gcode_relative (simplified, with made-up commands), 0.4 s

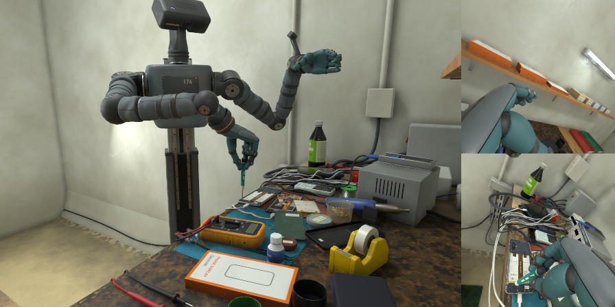R 360 158 122, -8 9 -99, -34 93 11, 2, tips 15 38 124, 25 56 126, 6 53 125, -10 42 59, -22 41 53. L 322 388 411, 79 -56 -24, -61 -76 -23, 96, tips 15 12 123, 21 -106 124, 4 -106 125, -13 -107 122, -28 -104 102. Camera 1174 -46 342, -96 20 -22, 20 98 -1

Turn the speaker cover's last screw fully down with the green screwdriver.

T1 G91 G1 X-2.0 Y-4.2 Z0.0 A-0.2 B-0.1 C-29.7 S0.0
T1 M100 (thumb) -0.5 1.9 -1.5
T1 M100 (index) -0.3 -1.2 -0.6
T1 M100 (ring) 0.1 1.1 -2.0
T1 M100 (little) -0.5 1.0 -1.2
T2 G91 G1 X-0.1 Y-0.5 Z0.2
